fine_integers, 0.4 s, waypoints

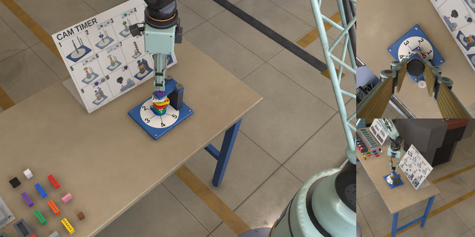R 679 50 992, 0 0 -100, 69 -73 0, 40. Camera 85 585 1860, 41 -43 -80, -68 -73 5
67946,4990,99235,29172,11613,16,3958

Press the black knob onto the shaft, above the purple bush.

67957,5004,97369,29209,11483,-45,3050
